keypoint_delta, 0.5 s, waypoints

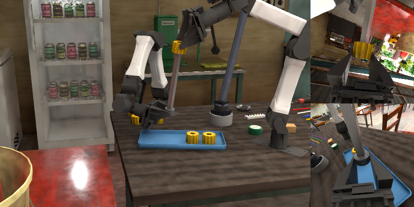R 55 406 1238, 86 24 -45, -48 5 -88, 37. L 86 156 1208, -90 41 -14, 22 15 -96, 49. Camera 509, 0 29 96, 100 0 0

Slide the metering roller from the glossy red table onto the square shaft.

R498500500496499490505499508 L478653517498500507500500498
